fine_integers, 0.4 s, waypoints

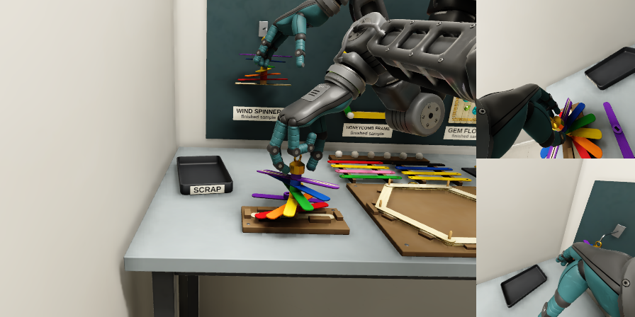R 466 -158 268, 29 26 -92, 67 -74 0, 96, tips 15 -12 123, 21 106 124, 4 106 125, -13 107 122. L 452 73 110, 0 0 -100, -96 -26 0, 35, tips 15 -22 125, 24 -72 126, 6 -72 125, -10 -40 66. Camera 571 639 300, -3 -95 -31, -100 2 3
46557,-15795,26779,-27472,-10624,-5579,9600,1492,-1201,12307,2112,10563,12425,393,10631,12533,-1256,10666,12163,45200,7294,11039,24970,-19037,-2,3511,1454,-2193,12467,2359,-7212,12567,595,-7195,12477,-995,-3990,6550

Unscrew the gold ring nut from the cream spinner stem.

46551,-15759,26776,-27472,-10624,-5578,9600,1492,-1201,12307,2112,10562,12425,393,10631,12533,-1256,10666,12164,45172,7401,10943,15823,-27086,-1,3497,1465,-2205,12474,2360,-7199,12570,591,-7163,12480,-1018,-3996,6503
